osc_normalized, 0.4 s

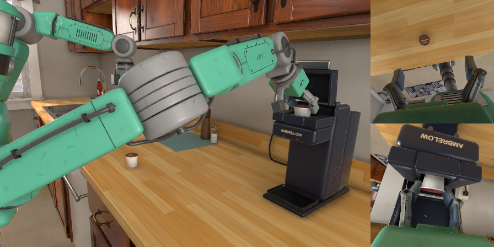R 780 -397 288, 77 -1 -64, 1 100 0, 46. L 462 83 232, 0 0 -100, 0 -100 0, 116. Base. Camera 107 -783 398, 56 80 -23, 82 -57 2

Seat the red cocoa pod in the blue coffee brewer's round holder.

[-0.002, 0.003, -0.001, -0.005, 0.008, 0.000, -0.04, 0.000, 0.000, 0.000, 0.000, 0.000, 0.000, -1.00, 0.000, 0.000, 0.000]
